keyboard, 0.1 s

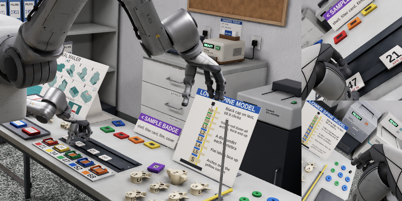R 153 381 1308, 0 100 0, 77 0 64, 104, tips 9 -10 133, 25 112 135, 7 113 135, -11 113 131. L -257 767 1880, 0 100 0, -74 0 -67, 22, tips 15 -24 122, 17 -77 124, 7 -47 80, -11 -43 71. Base. Camera 782, 1 29 96, 100 -5 0

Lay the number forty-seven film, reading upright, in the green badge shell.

L> x3 thumb 0 -3 0 index 1 4 -1
